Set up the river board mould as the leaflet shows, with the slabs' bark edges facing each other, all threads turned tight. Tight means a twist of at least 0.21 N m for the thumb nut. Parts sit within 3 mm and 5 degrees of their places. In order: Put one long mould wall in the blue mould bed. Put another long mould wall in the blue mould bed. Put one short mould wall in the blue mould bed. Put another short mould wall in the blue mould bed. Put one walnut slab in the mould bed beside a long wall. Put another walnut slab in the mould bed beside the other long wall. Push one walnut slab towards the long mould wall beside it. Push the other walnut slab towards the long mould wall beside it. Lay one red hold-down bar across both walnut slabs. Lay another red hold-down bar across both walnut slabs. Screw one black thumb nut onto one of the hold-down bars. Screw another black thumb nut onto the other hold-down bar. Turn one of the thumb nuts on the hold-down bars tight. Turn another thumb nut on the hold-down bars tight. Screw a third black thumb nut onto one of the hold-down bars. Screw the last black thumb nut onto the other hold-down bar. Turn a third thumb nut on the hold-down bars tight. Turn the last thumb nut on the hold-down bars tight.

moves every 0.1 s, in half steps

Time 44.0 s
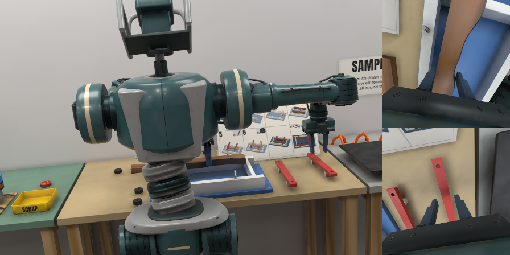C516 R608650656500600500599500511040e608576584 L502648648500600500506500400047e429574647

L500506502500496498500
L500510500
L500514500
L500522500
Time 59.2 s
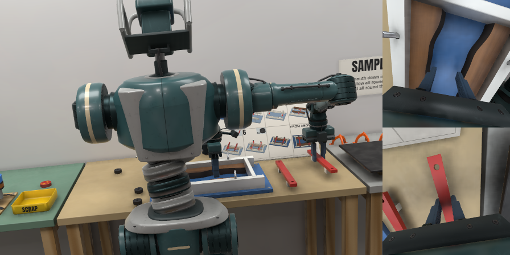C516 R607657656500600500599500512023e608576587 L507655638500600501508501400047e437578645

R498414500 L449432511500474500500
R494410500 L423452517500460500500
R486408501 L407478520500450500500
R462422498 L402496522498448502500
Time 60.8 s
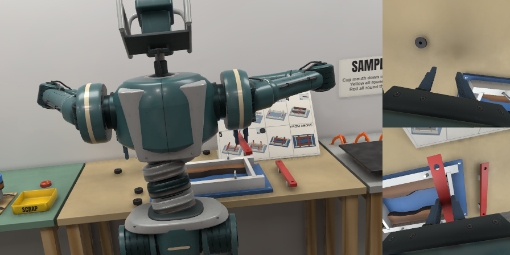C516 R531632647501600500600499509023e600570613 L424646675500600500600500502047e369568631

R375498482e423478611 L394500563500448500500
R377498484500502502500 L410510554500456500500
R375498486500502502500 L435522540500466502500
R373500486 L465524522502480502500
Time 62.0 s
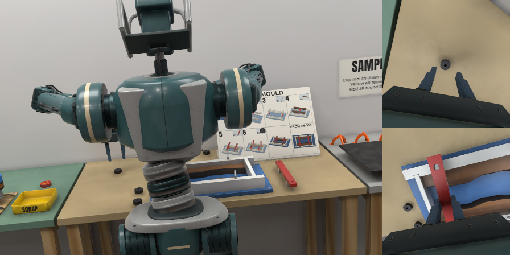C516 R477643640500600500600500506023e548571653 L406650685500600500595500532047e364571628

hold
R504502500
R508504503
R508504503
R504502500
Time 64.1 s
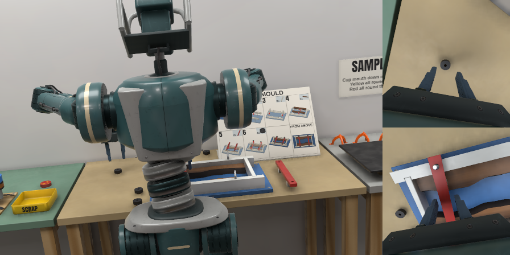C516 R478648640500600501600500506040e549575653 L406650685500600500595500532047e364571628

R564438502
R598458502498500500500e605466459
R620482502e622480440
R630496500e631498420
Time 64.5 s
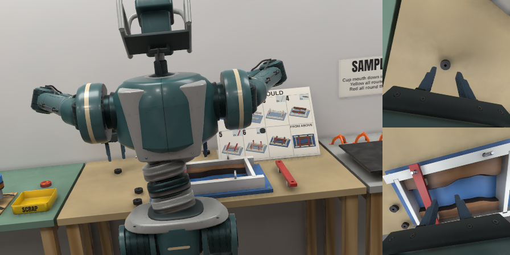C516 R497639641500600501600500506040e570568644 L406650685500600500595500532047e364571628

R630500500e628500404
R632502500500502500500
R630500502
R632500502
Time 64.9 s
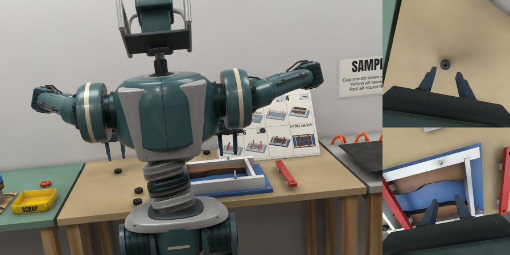C516 R524639641499600501600501505040e595570620 L406650685500600500595500532047e364571628

R632500500
R632502500
R634502501
R630508500498502500500
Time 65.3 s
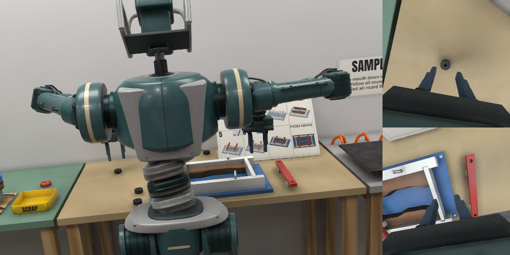C516 R552639641500600501600500505040e607574591 L406650685500600500595500532047e364571628

R620522500
R594540500e502514442 L500500500
R554556501e497512478
R522550501
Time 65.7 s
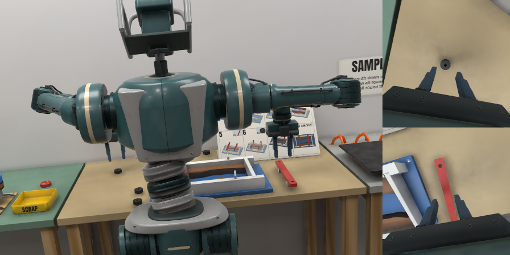C516 R571647641499600499600501504040e608577578 L406650685500600500595500532047e364571628

R506524502
R500506500500500498500
hold
hold
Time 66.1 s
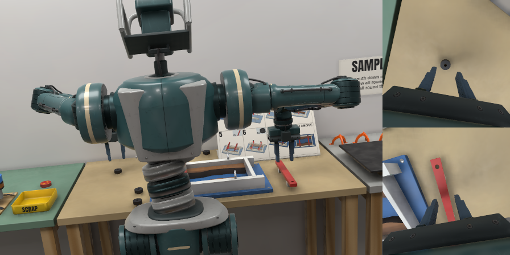C516 R572650641500600500600500504040e608577578 L406650685500600500595500532047e364571628

R500500500
R500504500
R496526500
R494548502502500500500
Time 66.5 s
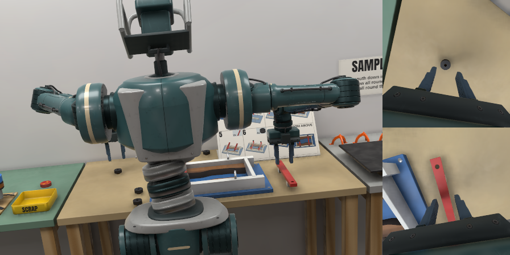C516 R572654641500600500600500504040e608577579 L406650685500600500595500532047e364571628

R496554502
R498548500
R500528500
R500510500
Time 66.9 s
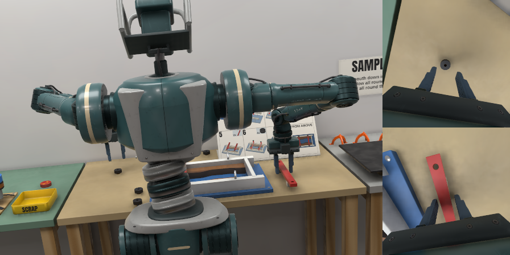C516 R571662641500600500600500505040e608577583 L406650685500600500595500532047e364571628

hold
hold
R500500500500500500460
hold
hold
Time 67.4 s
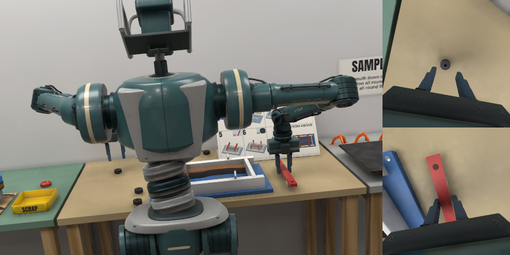C516 R571662641500600501600500505025e608577583 L406650685500600500595500532047e364571628

hold
hold
hold
R500484500
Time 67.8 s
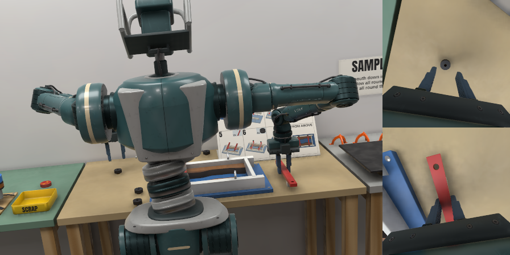C516 R571662641500600500600500505023e608577583 L406650685500600500595500532047e364571628

R500458500
R500434502
R498420500
R496412502
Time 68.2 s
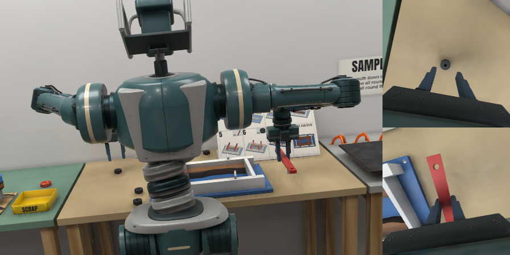C516 R571648641500600501600500505023e608577579 L406650685500600500595500532047e364571628

R490412501
R466420502
R432440502
R402464504498498500500
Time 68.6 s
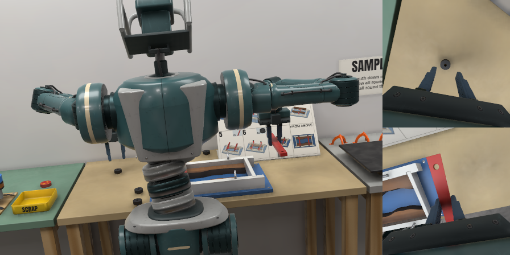C516 R564634641500600501600500504023e608576581 L406650685500600500595500532047e364571628

R385484505
R379498504e475472613
R375500504e460462626
R383508505e448468623
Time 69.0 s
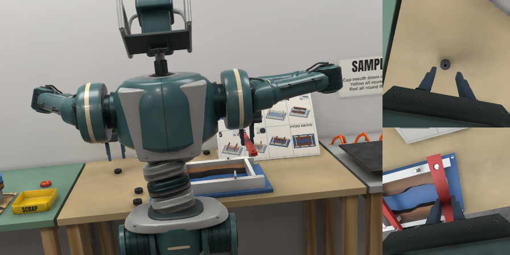C516 R536632642501600500600499505023e603570605 L406650685500600500595500532047e364571628

R394526503
R418542503
R454554503500498502500
R484544501
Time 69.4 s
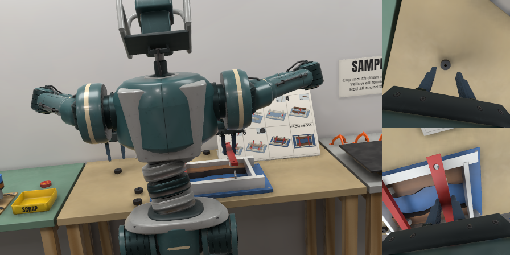C516 R522641643500600500600500506023e593569624 L406650685500600500595500532047e364571628

R498522500
hold
hold
hold
R502504500 L498520500
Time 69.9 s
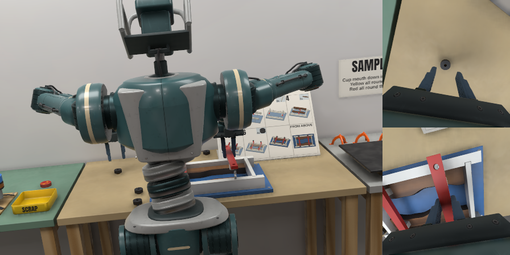C516 R522643643500600500600500506023e592571624 L406650685500600500595500532047e364571628

R504508500500502498500 L498538500
R504512500 L496550500
R502514500 L496550500e508518506
R500524500 L498546498e511516511
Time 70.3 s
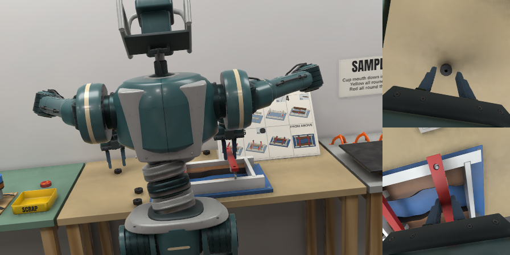C516 R522645643501600500600499505023e592572625 L406660685500600500595500532047e365575629

R500532500 L500536500
R500534498 L500522500
R500528500
R500518500
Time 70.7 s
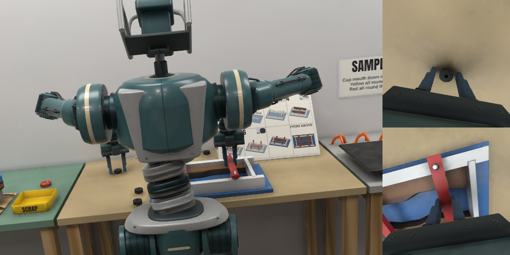C516 R522651643500600500600500505023e591575626 L406665685500600500595500532047e366577630

hold
L500500500
hold
R500502498500500500524 L500500500500500500460
L500500500500500500460
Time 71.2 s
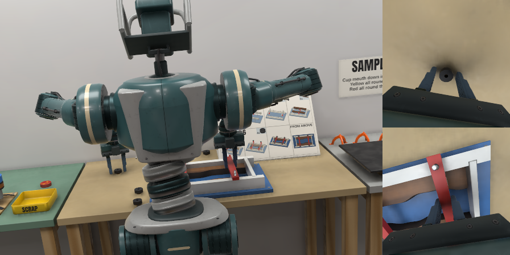C516 R522653643500600500600500505025e591575626 L406664685500600500595500532046e366577630

L500500500500500500460
L500500500500500500463
hold
hold
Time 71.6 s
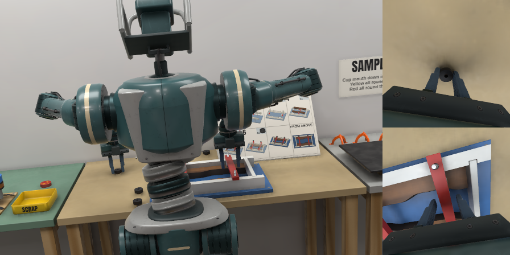C516 R522653643500600500600500505047e591575626 L406664685500600500595500532031e366577630

R500494502 L500496498
R500470502 L504470496
R498444504500496500500e504468494 L511442489500496500500
R491426519496482500500 L528424470500488500500
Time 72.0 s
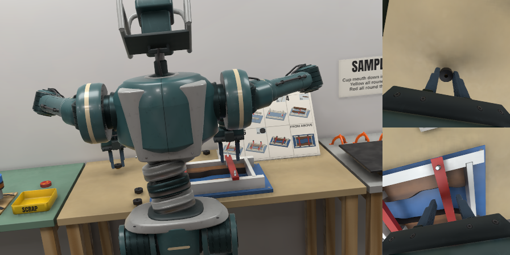C516 R522645644500600500600500508047e592572625 L407656683500600500594500534031e365574629

R479426539492464499500 L545420451498480500500
R468452564490444497500 L560424438498474500500
R461480582488430495500 L571424428498470500500
R458496588488422495500 L573428425498470500500
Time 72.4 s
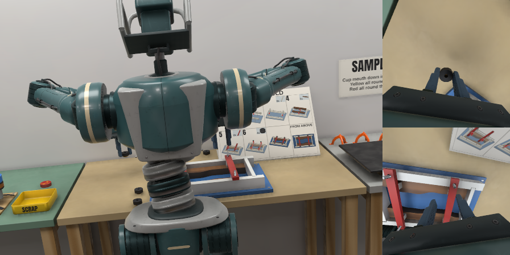C516 R515636658505600493587499549047e583567634 L420640670500600500586500552031e363565626

R460500588488420493500 L569432426498470500500
R462500590491422491500e414492557 L558444440498476500500
R462500592493422490500 L543460455498482500500
R468498598495422488500 L522480475
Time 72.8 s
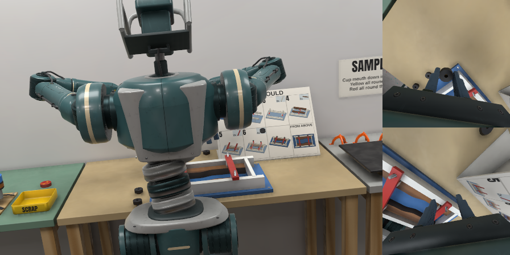C516 R507636677516598491547500588047e565566646 L431629658500600500576500565031e365559626

R473500603495420486500 L508492493
R481500607497422484500 L502500500500500500500
R485500611501420482500
R489498614503422482500 L500500500
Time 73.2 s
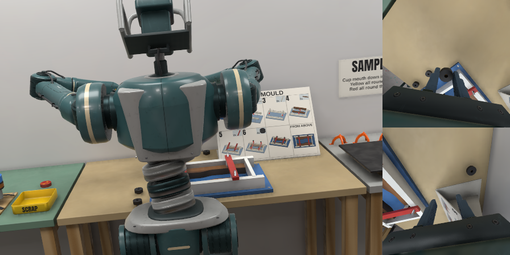C516 R503636700530595502491501600047e546567653 L432629658500600500576500565031e365559627

R489502614505422482500
R491524606507430484500
R492550590509442489500
R496562556506464492500
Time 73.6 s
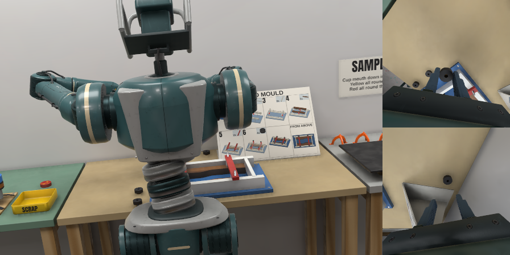C516 R501643720534592520448501586047e532573655 L432629658500600500576500565031e365559627

R500560524504484496500
R502538506
hold
R502502500
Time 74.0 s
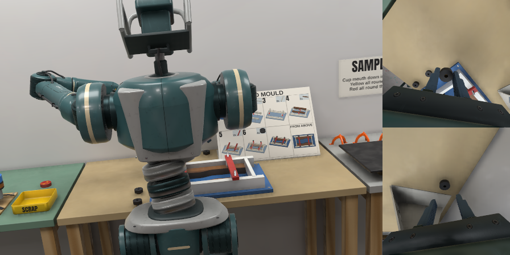C516 R501649721534591522445500584047e529578655 L432629658500600500576500565031e365559627

hold
hold
hold
R500520502
R498540502
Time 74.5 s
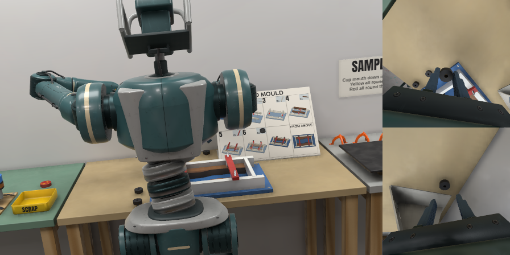C516 R501650721534591522445500584047e529579655 L432629658500600500576500565031e365559627

R498554500
R498552500500498500500
R500546500
R500536500
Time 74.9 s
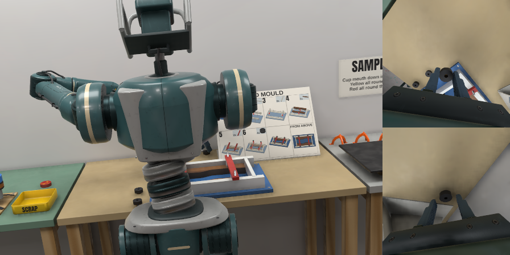C516 R501661721534591522445500583047e525585654 L432629658500600500576500565031e365559627

R500520502
R500508500
hold
hold
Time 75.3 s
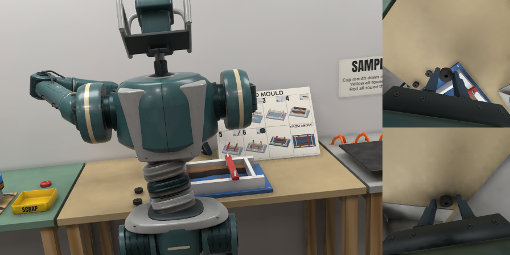C516 R501664721534591522445500583047e524587654 L432629658500600500576500565031e365559627

R500500500500500500460
R500500500500500500460
R500500500500500500460
R500500500500500500467
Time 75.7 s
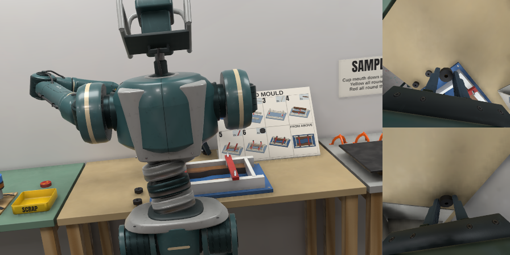C516 R501664721534591522445500583031e524587654 L432629658500600500576500565031e365559627

hold
hold
R500494500
R500472500
R500446498
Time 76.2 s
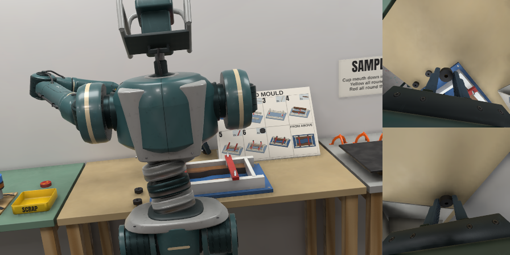C516 R501662721534591522445500583030e525586654 L432629658500600500576500565031e365559627

R497430482500498500500
R495428460500492500500
R493450429498484500500 L500500500
R494476407498478500500e569450494 L502500502500498500500
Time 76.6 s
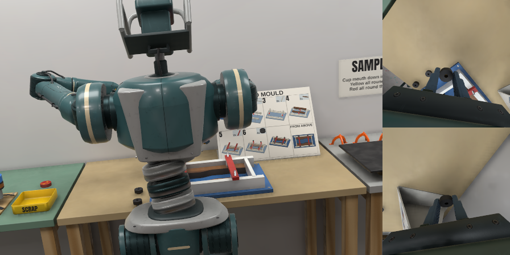C516 R499648713532591525440500580030e536574655 L432629658500600500576500565031e365559627

R506488400498466500500 L517502517500490500500
R524488407498454500500 L540506539500482500500
R537486422498446500500 L564510564500470500500
R542484433498444500500 L579512581500462500500
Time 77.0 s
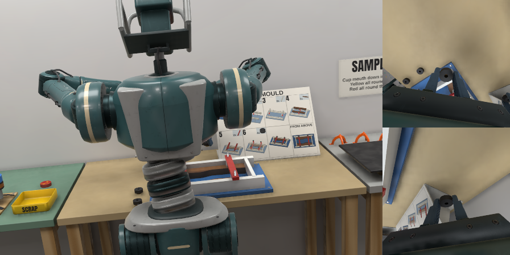C516 R503645694523591534418499557030e554565651 L439630665500600500567500574031e374559633

R542484437498444500500 L586514590502458500500
R542484437498444498500 L588512592502456500500
R544482437498444498500 L588512592502456500500
R542482437498444500500 L587512588502456500500
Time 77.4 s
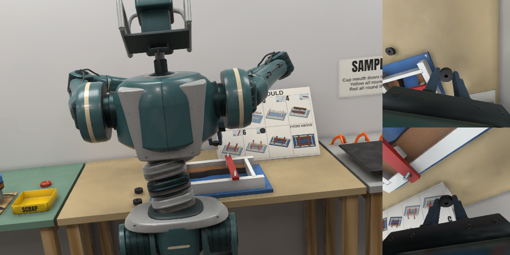C516 R512641681508591540402500519030e574561641 L457633684500600499541501591031e396563645

R542482437500444500500 L575512577502462500500
R542482435500444500500 L558508560502472500500
R540482434498444500500e590520402 L532504534502484500500
R540480434498444500500 L513500513
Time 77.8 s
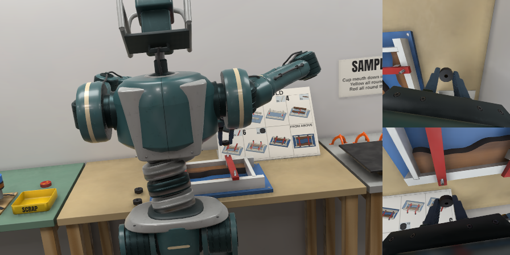C516 R521637667491591540402500478030e593562623 L470635697499600500521500598031e415567648

R534484444498452500500 L502500502
R525488457500464500500e545530421
R514496477500480500500e525524454
Re509512483
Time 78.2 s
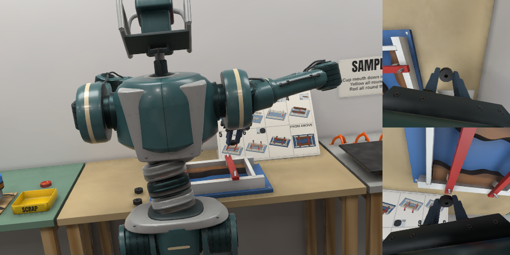C516 R526634657481591536412500453030e603568606 L470635697500600500520500598031e415567648

R500500500 Le500492498
hold
hold
hold
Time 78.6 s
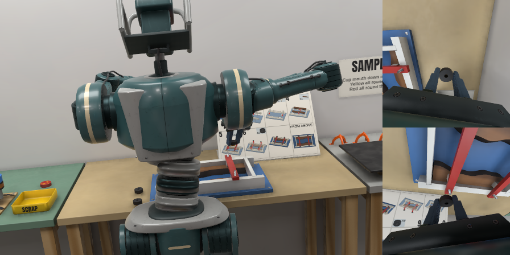C516 R526634657481591536412500453030e603568606 L470635697500600500521500598031e415567648

R500500500
B498501498
B489505492
B476512482
B463520473
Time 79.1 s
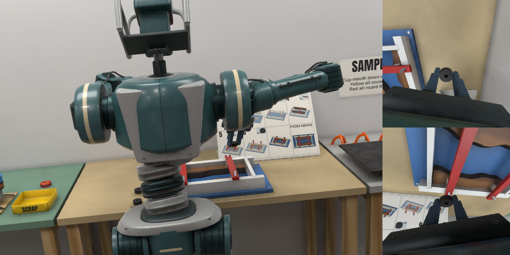C516 R527635652481591536411500455030e602568598 L472635693499600500523500597031e416567645

B453525466
B449527463
B449527463
B456524467
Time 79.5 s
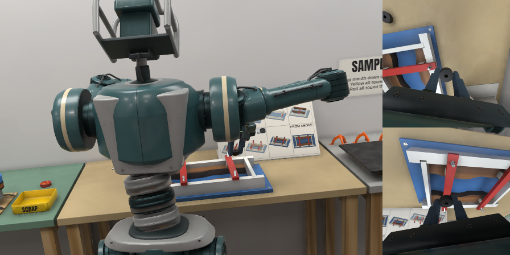C516 R526634624485591538407500464030e595568564 L475635671499600500533500594031e414567629

B465519474
B478512483
B491505493
hold
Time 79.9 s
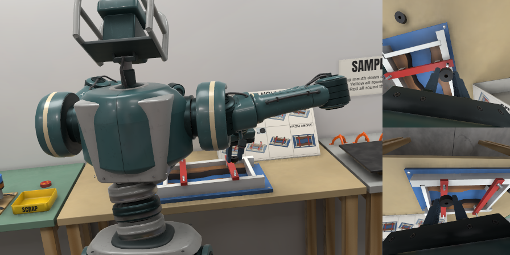C516 R523634610488591539405500470030e589568546 L476634659500600501538500592031e413567621

hold
hold
hold
hold
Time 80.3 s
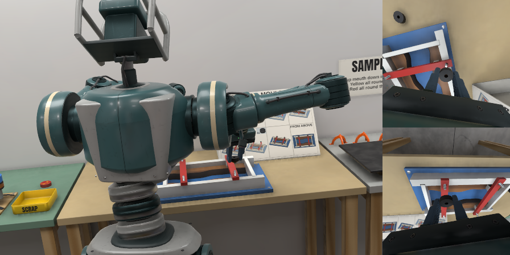C516 R524634611488591539405500470030e590568547 L476635660500600500538500592031e413567622

hold
R500504500 L500504500
R500518500 L500520500
R498534502 L498538500
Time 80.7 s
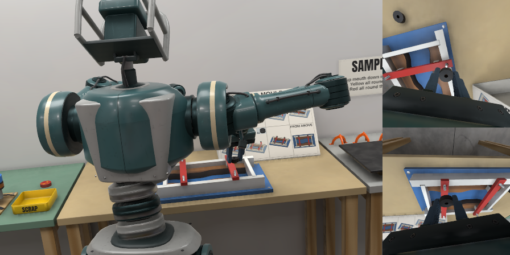C516 R524635611488591539405500470030e590569547 L476635660500600500538500592031e413567622

R498536502 L498538502
R500526502 L498528502
R500518500 L500518500
R500518498 L502518498
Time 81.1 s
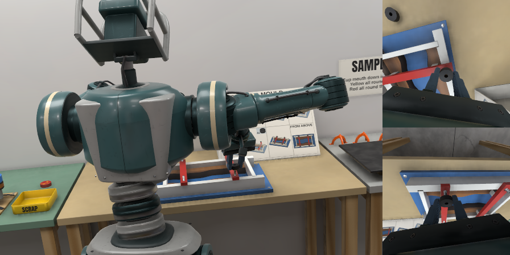C516 R524642611487591539405500470030e589570549 L476643660500600500538500592031e414571622

R500520500 L500516500
R500522500 L500514500
R500516500
R500508500 L500502500
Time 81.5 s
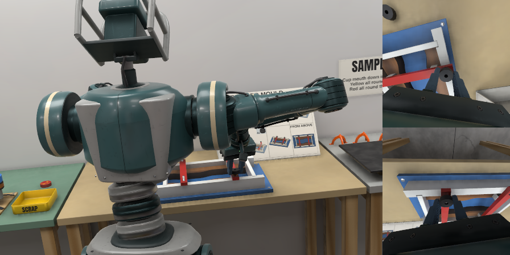C516 R524646611487591539405500470030e589571550 L476645660500600500538500592031e414572622

hold
hold
R500502500500500500510
hold
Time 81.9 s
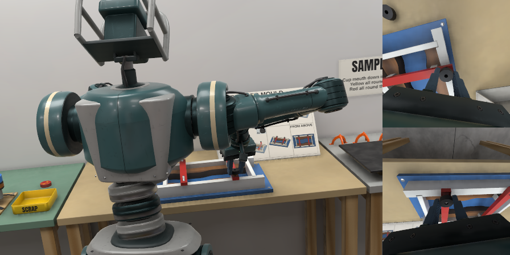C516 R524646611487591539405500470035e589571550 L476645660500600500538500592031e414572622

hold
hold
hold
R500502500492500497500
R500502500483500494500
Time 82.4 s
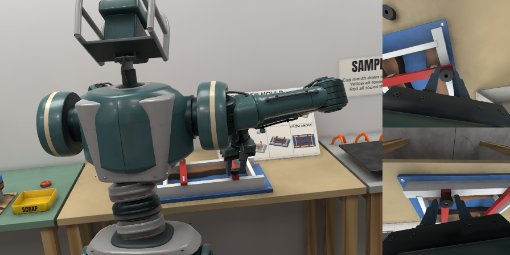C516 R524646611488592537405500470040e589571551 L476645660500600500538500592031e414572622

R500502500475500491500
R500504500469500490500
R500504500465500490500
R500502498467500490500
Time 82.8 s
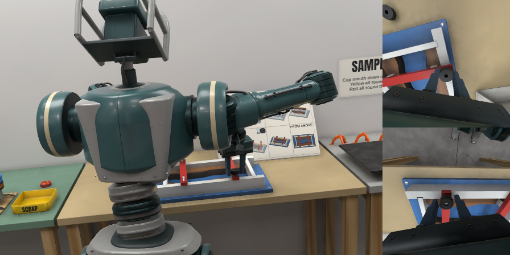C516 R524647611495599516405500470040e585567562 L476645660500600500538500592031e414572622

R500500498473500491500
R498500498481500494500
R500500500490500497500
hold
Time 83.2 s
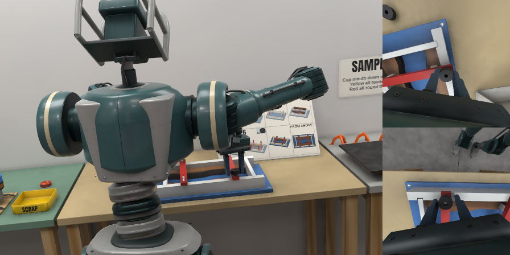C516 R524647611499600501405500470040e581566570 L476645660500600500538500592031e414572622

R500502500
hold
R500500500500500500460
hold
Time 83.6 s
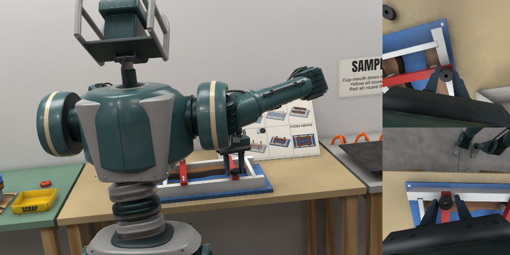C516 R524647611499600501405500470038e581566570 L476645660500600500538500592031e414572622

hold
hold
hold
L500506500
